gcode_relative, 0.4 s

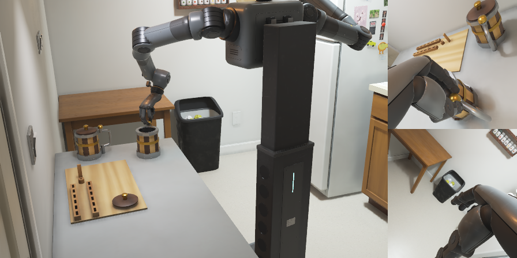R 374 -478 1342, 0 0 -100, 100 0 0, 96, tips 17 -13 122, 29 106 123, 6 107 125, -18 107 121. L 463 356 966, 0 0 -100, 44 -90 0, 15, tips 18 -30 123, 25 -61 125, 6 -63 125, -14 -42 57. Base. Camera -1296 1072 1603, 82 -45 -34, -49 -87 -3

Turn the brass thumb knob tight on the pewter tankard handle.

T2 G91 G1 X0.5 Y-1.3 Z0.0 A-0.1 B0.2 C-41.1 S0.7
